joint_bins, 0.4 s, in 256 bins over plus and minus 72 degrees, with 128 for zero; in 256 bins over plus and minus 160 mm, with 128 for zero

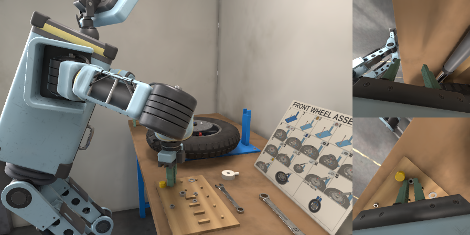R joints 103 54 -109 130 65 -73 118, 344 -221 23, 0 0 -100, 60 80 0, 14. L joints 88 90 -88 123 100 -61 -76, 317 359 70, -9 -40 -91, 98 -19 -1, 57. Torso joints 418. Base. Camera 158 -994 449, 25 94 -25, 97 -26 -2

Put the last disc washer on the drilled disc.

137 117 137 126 144 120 117 24 128 128 128 128 128 128 128 132 128 128 128 128
